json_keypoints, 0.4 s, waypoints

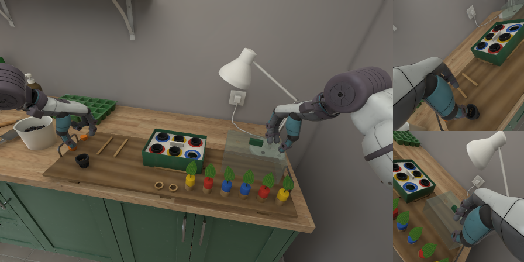R 672 -413 1144, -1 0 -100, 94 34 -1, 25, tips 21 35 153, 34 81 154, 9 81 154. L 645 235 1073, 5 0 -100, -94 35 -5, 32, tips 21 -22 153, 22 -94 154, 9 -55 93. Base. Camera 172 -193 1488, 82 6 -56, 13 -99 8
{"right": {"points": [673.1, -413.5, 1264.5, 650.9, -420.6, 1144.6, 693.4, -405.3, 1144.3], "thumb": [21.5, 35.3, 153.2], "index": [33.8, 80.7, 154.3], "middle": [9.0, 81.0, 154.3]}, "left": {"points": [638.4, 235.1, 1192.6, 620.4, 243.9, 1071.4, 668.9, 225.9, 1074.0], "thumb": [21.4, -21.8, 153.5], "index": [21.9, -93.6, 154.4], "middle": [8.6, -54.5, 92.7]}, "base": [0.0, 0.0, 0.000]}

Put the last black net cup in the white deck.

{"right": {"points": [673.3, -413.7, 1264.3, 651.0, -421.0, 1144.5, 693.3, -405.7, 1144.2], "thumb": [21.4, 35.4, 153.2], "index": [33.8, 81.1, 154.3], "middle": [9.0, 81.1, 154.3]}, "left": {"points": [622.1, 275.2, 1194.4, 601.4, 281.6, 1073.6, 651.6, 267.7, 1075.5], "thumb": [21.4, -21.7, 153.4], "index": [21.9, -92.9, 154.4], "middle": [8.6, -54.6, 92.8]}, "base": [0.0, 0.1, 0.000]}
